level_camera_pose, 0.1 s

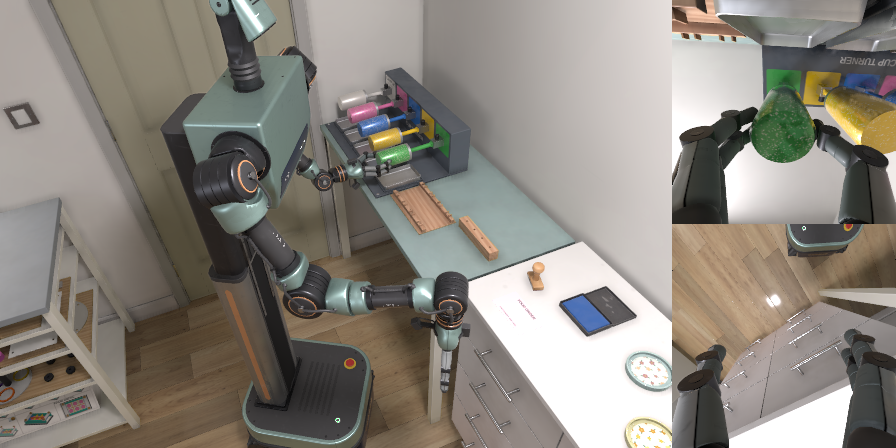R 155 1045 667, 0 100 0, 21 0 98, 126, tips 0 -75 146, 12 74 147, -12 74 147. L 65 1022 1472, 94 -4 34, -34 0 94, 53, tips 0 35 145, 12 -35 146, -12 -35 146. Base. Camera 1976, -7 66 74, 99 10 0
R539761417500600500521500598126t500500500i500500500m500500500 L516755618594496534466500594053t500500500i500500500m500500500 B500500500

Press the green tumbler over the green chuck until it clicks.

L522755620594496534466500594038t500467488i500528493m500528492
